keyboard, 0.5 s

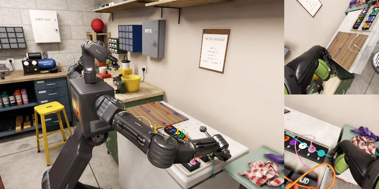R 370 636 778, -18 93 32, 87 0 50, 0, tips 18 37 106, 20 49 107, 7 44 64, -10 41 58, -21 40 52. L -228 319 1413, 0 100 -1, -100 0 -1, 12, tips 18 -28 106, 18 -66 108, 7 -44 74, -10 -40 66, -22 -39 59. Base. Camera 686, 0 34 94, 100 0 0

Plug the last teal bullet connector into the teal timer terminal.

R> d20 r68 s14 middle 0 1 -1 ring -1 2 -1 little -1 1 -1 L> w1
